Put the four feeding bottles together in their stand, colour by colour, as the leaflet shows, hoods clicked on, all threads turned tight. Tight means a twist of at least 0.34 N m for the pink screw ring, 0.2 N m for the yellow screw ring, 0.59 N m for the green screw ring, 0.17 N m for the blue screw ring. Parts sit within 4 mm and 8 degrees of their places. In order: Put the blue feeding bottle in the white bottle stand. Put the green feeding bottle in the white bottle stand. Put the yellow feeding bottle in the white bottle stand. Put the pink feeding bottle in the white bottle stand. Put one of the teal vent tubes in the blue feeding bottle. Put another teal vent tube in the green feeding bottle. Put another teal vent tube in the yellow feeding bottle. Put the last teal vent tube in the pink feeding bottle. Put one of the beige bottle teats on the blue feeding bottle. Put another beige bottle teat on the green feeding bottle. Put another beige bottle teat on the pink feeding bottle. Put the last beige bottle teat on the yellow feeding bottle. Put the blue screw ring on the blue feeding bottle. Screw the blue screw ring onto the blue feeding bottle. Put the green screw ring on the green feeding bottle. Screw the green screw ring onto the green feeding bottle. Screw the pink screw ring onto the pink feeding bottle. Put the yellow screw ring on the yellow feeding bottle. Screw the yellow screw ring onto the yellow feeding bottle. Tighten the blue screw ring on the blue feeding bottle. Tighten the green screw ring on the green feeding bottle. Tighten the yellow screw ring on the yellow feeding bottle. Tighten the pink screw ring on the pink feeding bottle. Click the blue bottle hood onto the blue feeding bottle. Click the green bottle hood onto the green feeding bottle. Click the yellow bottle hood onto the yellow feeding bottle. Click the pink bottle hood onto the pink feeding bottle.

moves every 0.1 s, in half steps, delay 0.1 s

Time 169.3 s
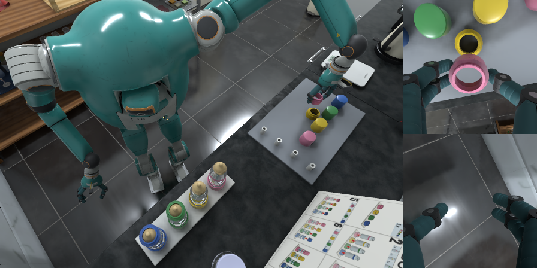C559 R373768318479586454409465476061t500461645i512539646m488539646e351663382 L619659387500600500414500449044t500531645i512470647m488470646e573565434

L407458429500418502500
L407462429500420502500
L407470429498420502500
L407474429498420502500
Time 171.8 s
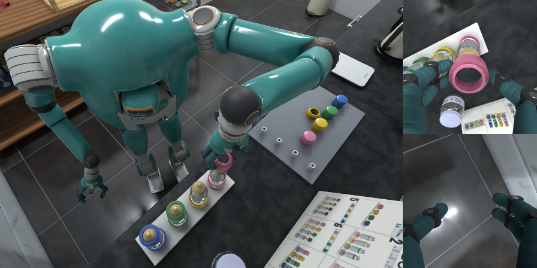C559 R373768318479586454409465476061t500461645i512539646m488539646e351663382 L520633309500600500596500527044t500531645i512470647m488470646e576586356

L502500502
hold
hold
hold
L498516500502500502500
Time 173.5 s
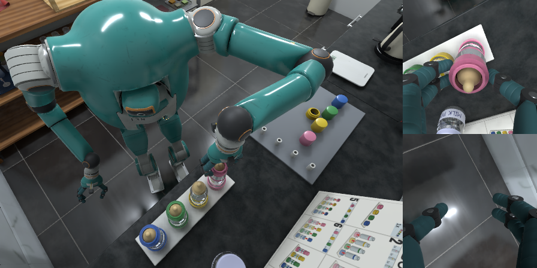C559 R373768318479586454409465476061t500461645i512539646m488539646e351663382 L519647309498600501596501527044t500531645i512470647m488470646e577594356

L510500502
L506500498
L498502494
L496512496
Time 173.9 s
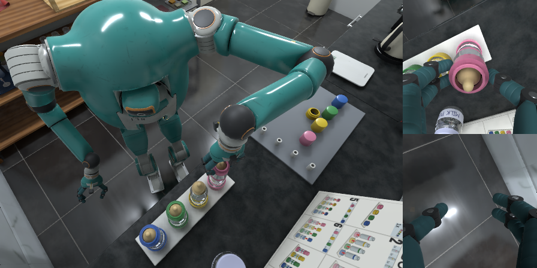C559 R373768318479586454409465476061t500461645i512539646m488539646e351663382 L520647310498600501596501528044t500531645i512470647m488470646e578594357

L498518498
L500508500
L500500502
L500500500
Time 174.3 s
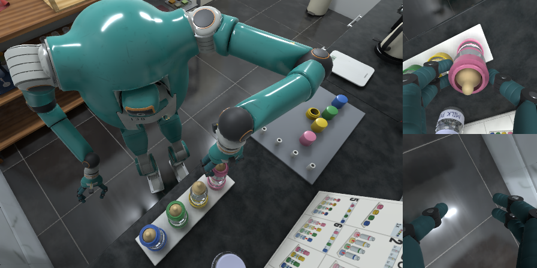C559 R373768318479586454409465476061t500461645i512539646m488539646e351663382 L520648309498600501596501527044t500531645i512470647m488470646e577595357

L500500500
hold
hold
L500502500500528500500
L500504500498560500500
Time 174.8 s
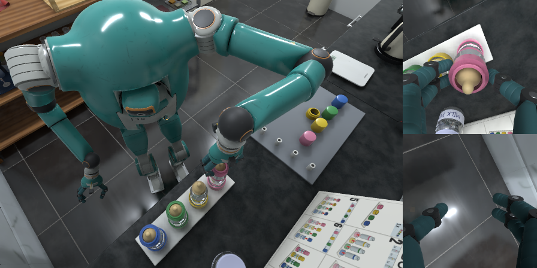C559 R373768318479586454409465476061t500461645i512539646m488539646e351663382 L520648309498600501598501519044t500531645i512470647m488470646e577595357

L500504500498588500500
L502504500498606500500
L502504500498614500500
L502504500498614500500e502500502
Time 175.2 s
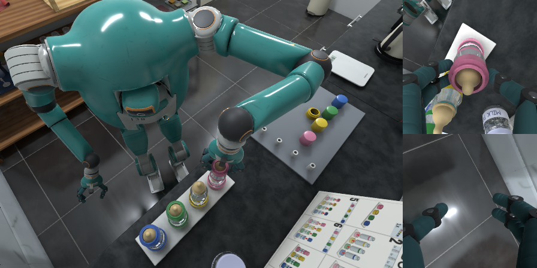C559 R373768318479586454409465476061t500461645i512539646m488539646e351663382 L520648309498600501590502457044t500531645i512470647m488470646e577596357

L500504500498616500500
L502504502496616500500
L502504502496616500500
L502504500498616500500
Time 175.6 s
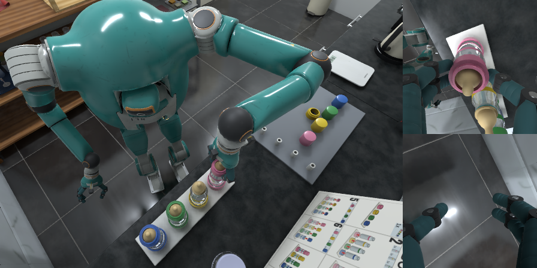C559 R373768318479586454409465476061t500461645i512539646m488539646e351663382 L520648309498600500525501403044t500531645i512470647m488470646e577596357

L500504500498614500500
L500504500498614500500
L502504500498616500500
L502504500496616500500e500500502
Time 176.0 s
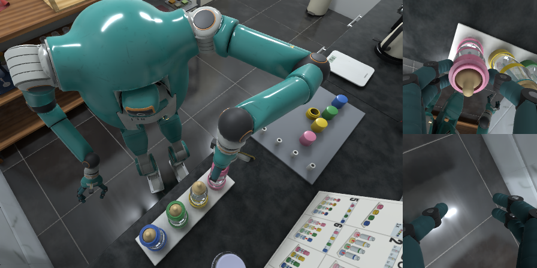C559 R373768318479586454409465476061t500461645i512539646m488539646e351663382 L520648309499600501434500425044t500531645i512470647m488470646e577598356

L500504500496616500500
L500504500498614500500
L500506500498614500500
L502504500498616500500
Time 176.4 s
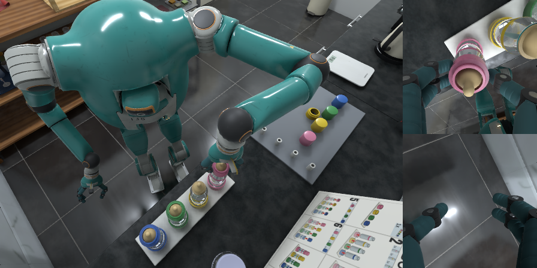C559 R373768318479586454409465476061t500461645i512539646m488539646e351663382 L520648309499600501400499501044t500531645i512470647m488470646e577598356

L502504500498616500500
L500504500498616502500
L500504500498616502500
L500504500498616500500e502500502
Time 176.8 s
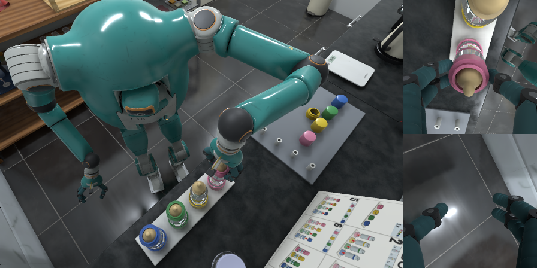C559 R373768318479586454409465476061t500461645i512539646m488539646e351663382 L520648309499600501429498570044t500531645i512470647m488470646e577599356

L500504500498616500500
L500504502498616500500
L500504502498616500500
L500504500498610500500
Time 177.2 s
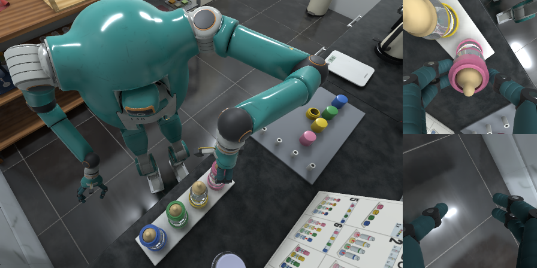C559 R373768318479586454409465476061t500461645i512539646m488539646e351663382 L520649309499600501508499600044t500531645i512470647m488470646e577599356

L500504500498596500500
L502504500500574500500
L502504500500542500500
hold
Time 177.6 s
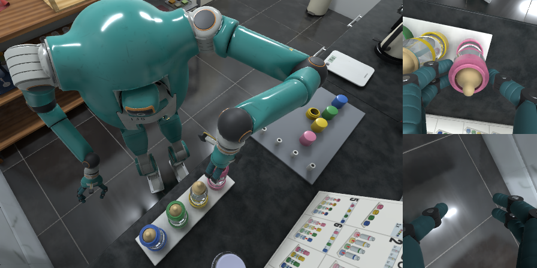C559 R373768318479586454409465476061t500461645i512539646m488539646e351663382 L520649309499600501565500576044t500531645i512470647m488470646e577600356

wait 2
L500502502t500491498i500508499m500507499
Lt500501500i500501500m500501500
L500500500t500501500i500499500m500499500
L500496500t500502500i500497500m500497500
L500482500t500503500i500496500m500496500
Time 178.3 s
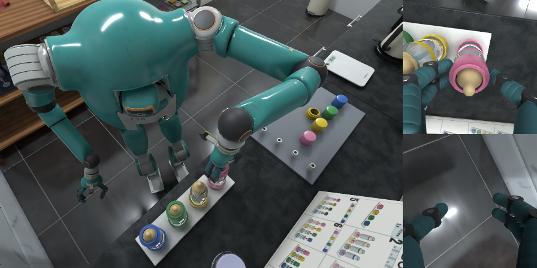C559 R373768318479586454409465476061t500461645i512539646m488539646e351663382 L520649309499600501567500574047t500533645i512469647m488469647e577600356

L502462500t500503500i500496500m500496500
L504438502500494500500t500503500
L508424506500486500500e504452506
L530444522502466500500
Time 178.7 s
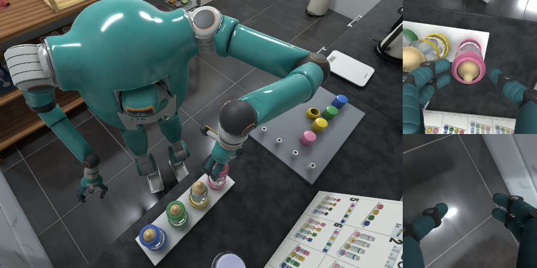C559 R373768318479586454409465476061t500461645i512539646m488539646e351663382 L520641309499600501566500575054t500536645i512465647m488465647e577596356

L558476539502444500500
L587502557500426500500
L607518569500414500500
L611526573502410500500
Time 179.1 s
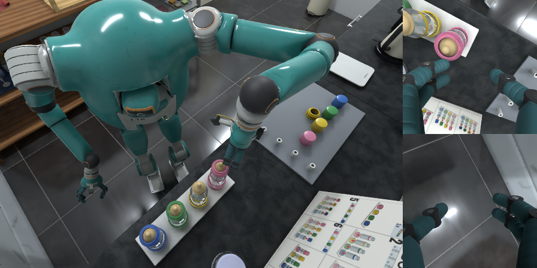C559 R373768318479586454409465476061t500461645i512539646m488539646e351663382 L535634319499600500524501597056t500537645i512464647m488464647e586589378

L613530575502408500500e519462650
L611530575500408500500
L611530575500410500500
L613532575502410500500
